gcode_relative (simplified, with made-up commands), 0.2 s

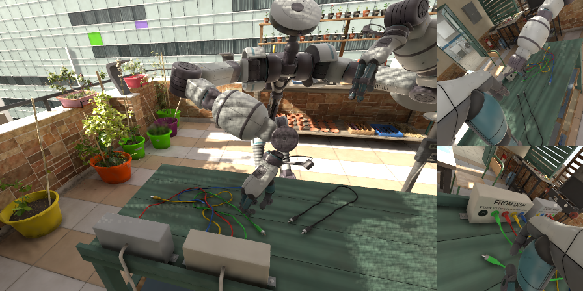R 760 -329 61, 0 0 -100, 41 -91 -1, 10, tips 24 37 133, 26 79 135, 9 55 93. L 588 73 392, 0 1 -100, -58 82 1, 119, tips 22 14 152, 30 -130 154, 6 -130 154. Base. Camera 1233 -474 568, -88 6 -47, 9 100 -4

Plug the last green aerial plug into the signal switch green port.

T1 G91 G1 X7.0 Y0.1 Z-10.4 A0.0 B0.0 C0.3 S9.5
